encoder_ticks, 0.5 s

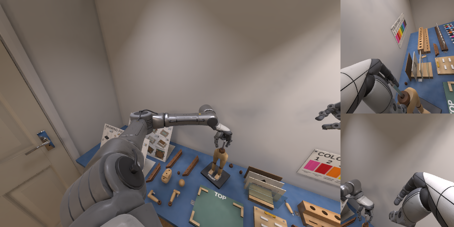R joints 77 38 -42 91 93 -54 24, 702 65 598, -16 57 -81, 66 67 34, 7, tips 16 34 135, 17 67 135, 7 47 80, -11 44 71. L joints 39 65 -39 99 79 -55 8, 675 348 284, -9 -14 -99, -87 49 1, 27, tips 14 -21 134, 16 -80 136, 7 -48 69, -11 -46 62. Torso joints 860. Base. Head 55 30. Camera 110 76 823, 49 71 -50, 82 -57 0
2923,2478,1574,3083,3106,1432,2320,7,16,34,135,17,67,135,7,47,80,-11,44,71,2497,2790,1601,3178,2945,1422,2138,27,14,-21,134,16,-80,136,7,-48,69,-11,-46,62,860,0,0,2048,2673,2390

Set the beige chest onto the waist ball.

2923,2478,1574,3082,3106,1432,2319,7,16,34,135,17,67,135,7,47,80,-11,44,71,2370,2935,1660,3339,3086,1464,2080,42,12,-11,134,16,-91,136,7,-47,79,-11,-43,70,859,0,0,2048,2672,2391
